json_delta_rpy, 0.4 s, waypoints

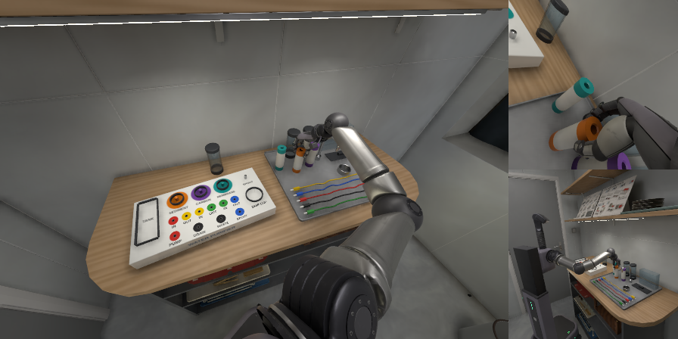R 389 -576 961, 1 0 -100, 99 -15 1, 34, tips 13 14 105, 20 60 105, 5 61 105, -8 34 55. Base. Head -43 45. Camera 110 -58 1411, 52 -48 -70, -68 -74 0

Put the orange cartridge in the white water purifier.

{"arm": {"position": {"x": 0.4, "y": 1.3, "z": 6.0}, "grip": 0.19, "thumb": {"thumb_x": 2.2, "thumb_y": 24.6, "thumb_z": -6.2}, "index": {"index_x": -1.1, "index_y": -12.2, "index_z": -3.1}, "middle": {"middle_x": -0.8, "middle_y": -12.4, "middle_z": -4.1}, "ring": {"ring_x": 0.0, "ring_y": 0.0, "ring_z": -4.2}}, "base": {"forward": -0.1, "left": -0.1, "turn_left": 0.0}}
